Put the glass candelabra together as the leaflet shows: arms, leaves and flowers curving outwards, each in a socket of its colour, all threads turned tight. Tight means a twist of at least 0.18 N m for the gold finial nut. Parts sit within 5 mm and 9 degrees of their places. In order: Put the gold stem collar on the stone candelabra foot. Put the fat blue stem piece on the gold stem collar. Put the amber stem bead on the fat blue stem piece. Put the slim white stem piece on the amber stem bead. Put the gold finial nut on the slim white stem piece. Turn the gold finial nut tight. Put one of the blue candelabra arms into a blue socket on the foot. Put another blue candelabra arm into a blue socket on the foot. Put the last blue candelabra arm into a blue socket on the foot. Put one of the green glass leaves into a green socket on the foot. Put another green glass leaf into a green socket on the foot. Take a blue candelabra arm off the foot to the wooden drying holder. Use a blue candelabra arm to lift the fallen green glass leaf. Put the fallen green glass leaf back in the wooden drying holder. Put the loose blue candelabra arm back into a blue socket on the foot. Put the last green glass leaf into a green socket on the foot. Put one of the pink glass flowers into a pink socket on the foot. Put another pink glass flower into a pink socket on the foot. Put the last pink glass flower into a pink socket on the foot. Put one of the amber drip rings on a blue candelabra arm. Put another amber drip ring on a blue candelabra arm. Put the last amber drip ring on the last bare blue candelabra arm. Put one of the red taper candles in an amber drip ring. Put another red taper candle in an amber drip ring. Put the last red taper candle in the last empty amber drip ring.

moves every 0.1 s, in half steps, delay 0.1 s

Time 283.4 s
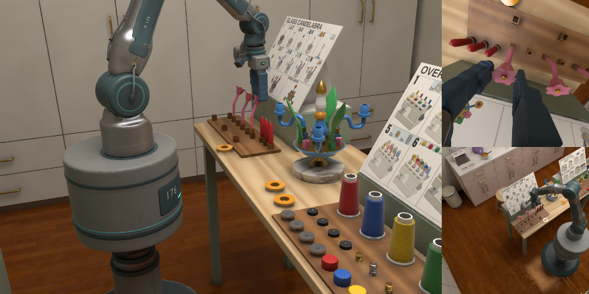C521 R528603637504600500471501596037e459485593

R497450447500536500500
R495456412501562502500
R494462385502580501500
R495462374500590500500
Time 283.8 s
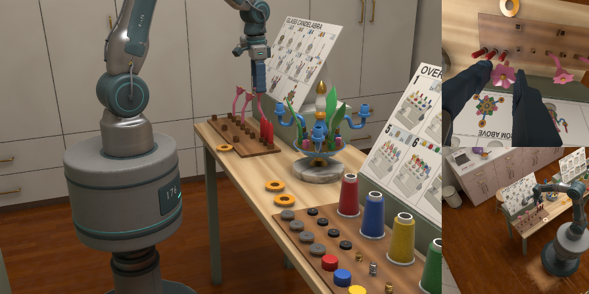C521 R528594625503600501502499600038e453481584

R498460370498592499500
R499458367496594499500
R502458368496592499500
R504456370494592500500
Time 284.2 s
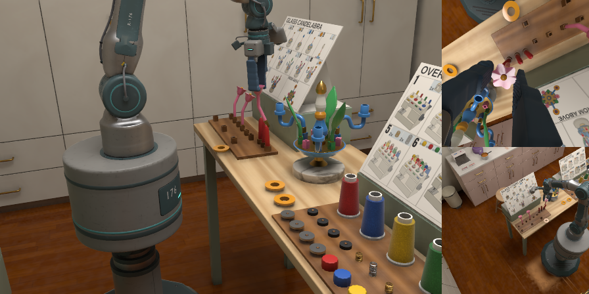C521 R528586599504600501562497578037e444478574

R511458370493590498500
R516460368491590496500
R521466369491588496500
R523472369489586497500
